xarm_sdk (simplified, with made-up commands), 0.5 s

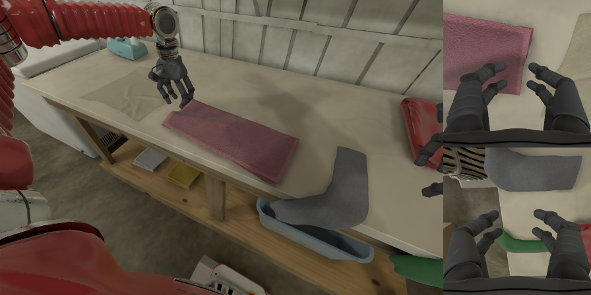R 452 -238 151, 0 0 -100, 100 0 0, 57, tips 18 -38 146, 18 36 146, -18 36 146, -18 -36 146. L 530 423 72, 0 0 -100, 1 100 0, 37, tips 18 26 147, 18 -26 147, -18 -26 147, -18 26 147. Camera 110 36 438, 59 30 -75, 46 -89 0
right.set_servo_cartesian([451.9, -238.2, 150.5, -179.9, 0.1, 89.9])
right.set_gripper_position(387)
right.move_thumb(18.4, -37.6, 146.5)
right.move_index(18.4, 35.9, 146.4)
right.move_middle(-18.4, 35.9, 146.4)
right.move_ring(-18.4, -35.9, 146.4)
left.set_servo_cartesian([530.0, 422.7, 71.6, 180.0, 0.3, 179.5])
left.set_gripper_position(248)
left.move_thumb(18.3, 26.5, 146.6)
left.move_index(18.4, -26.3, 146.8)
left.move_middle(-18.4, -26.2, 146.6)
left.move_ring(-18.4, 26.4, 146.7)

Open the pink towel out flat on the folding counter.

right.set_servo_cartesian([440.4, -135.6, 128.9, -180.0, -0.3, 88.4])
right.set_gripper_position(286)
right.move_thumb(18.4, -32.6, 146.4)
right.move_index(18.4, 33.4, 146.4)
right.move_middle(-18.4, 33.4, 146.4)
right.move_ring(-18.4, -33.4, 146.4)
left.set_servo_cartesian([508.4, 421.1, 85.0, 180.1, -0.2, 154.0])
left.set_gripper_position(268)
left.move_thumb(18.3, 28.2, 146.5)
left.move_index(18.4, -27.6, 146.7)
left.move_middle(-18.4, -28.5, 146.6)
left.move_ring(-18.4, 27.8, 146.7)
